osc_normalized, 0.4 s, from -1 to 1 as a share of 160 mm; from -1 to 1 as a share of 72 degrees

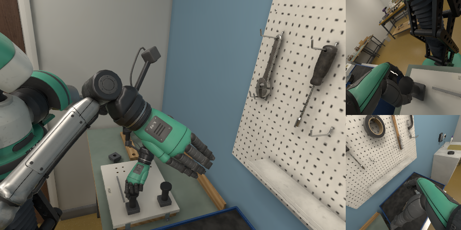R 535 -108 575, 34 66 -67, 82 -56 -13, 96, tips 15 -12 123, 21 106 124, 4 106 125, -13 107 122, -28 104 102. L 359 199 105, 1 -1 -100, 33 94 0, 31, tips 15 -15 124, 15 -77 125, 7 -45 63, -10 -43 56, -22 -42 51. Base. Camera 510 -544 852, -3 90 -44, 99 8 11

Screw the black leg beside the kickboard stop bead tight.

[0.000, 0.000, 0.000, 0.000, 0.000, 0.000, -1.00, 0.000, 0.000, 0.000, 0.000, 0.000, 0.000, 0.000, 0.000, 0.000, 0.000, 0.000, 0.000, 0.000, 0.000, 0.000, -0.020, 0.012, -0.010, -0.001, -0.006, -0.655, 0.67, 0.000, 0.000, 0.000, 0.000, 0.000, 0.000, 0.000, 0.000, 0.000, 0.000, 0.000, 0.000, 0.000, 0.000, 0.000, 0.000, 0.000, 0.000]
